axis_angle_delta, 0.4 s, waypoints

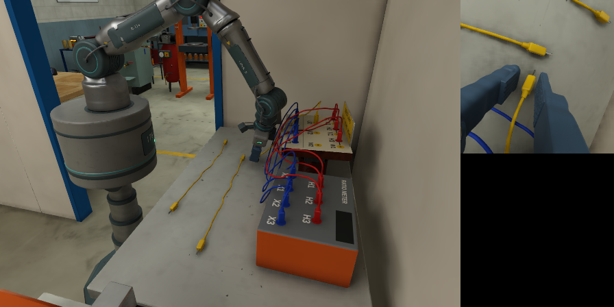R 576 -66 39, -14 42 -90, 23 89 38, 26. Base. Camera 503 -1032 532, -2 89 -46, 100 1 -2

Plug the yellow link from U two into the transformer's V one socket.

position: 0.0 0.1 -0.1; rotation: -0.52 -0.70 -0.49 0.1; gripper: 0.0
base: 0.0 0.0 0.0
